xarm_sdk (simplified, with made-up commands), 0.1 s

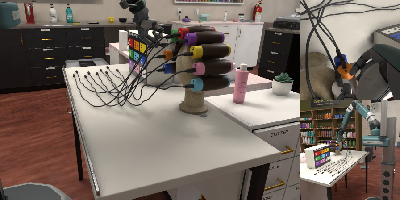R 637 -182 241, 64 -62 -46, 1 60 -80, 10, tips 18 29 106, 18 65 108, 6 43 74. Camera 254 -1036 370, 34 87 -36, 93 -36 2
arm.set_servo_cartesian([636.7, -182.3, 240.9, -119.7, 22.9, -146.3])
arm.set_gripper_position(92)
arm.move_thumb(17.7, 28.8, 106.5)
arm.move_index(17.6, 65.1, 107.7)
arm.move_middle(6.0, 43.3, 74.1)

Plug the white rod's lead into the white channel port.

arm.set_servo_cartesian([603.2, -174.4, 267.5, -120.0, 23.4, -147.5])
arm.move_thumb(17.8, 28.7, 106.5)
arm.move_index(17.6, 65.2, 107.7)
arm.move_middle(6.0, 43.5, 74.4)
